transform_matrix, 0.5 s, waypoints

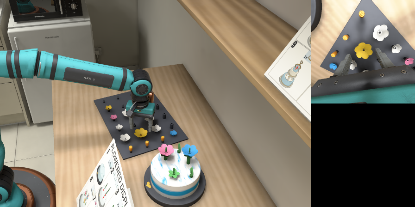R 699 76 68, 0 -1 -100, -96 29 0, 68. Camera 671 -948 982, 7 79 -61, 100 -8 1
matrix: -0.289 -0.957 -0.001 0.699 -0.957 0.289 -0.006 0.076 0.007 -0.001 -1.000 0.068; gripper: 0.068

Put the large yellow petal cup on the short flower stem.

matrix: -0.291 -0.957 0.001 0.698 -0.957 0.291 0.001 0.079 -0.002 -0.001 -1.000 0.062
